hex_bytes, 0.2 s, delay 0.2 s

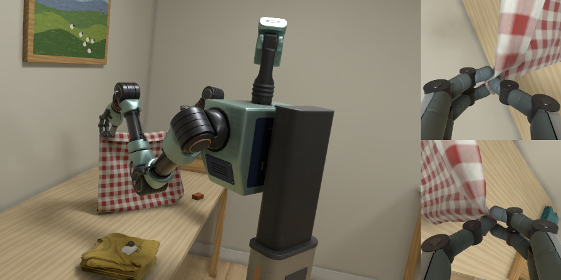R -96 313 1713, -53 76 38, -35 -60 72, 0, tips 0 -6 142, 12 6 145, -12 6 144. L -371 313 1495, -42 74 53, 50 67 -55, 0, tips 0 6 143, 12 -6 144, -12 -7 144. Base. Camera 646, 2 19 98, 99 -12 0

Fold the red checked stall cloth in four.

7F08D27F180373B7C7FFF80080080080080080080080080083673B81183A7FF83FFF8800800800800800800800800800800800800
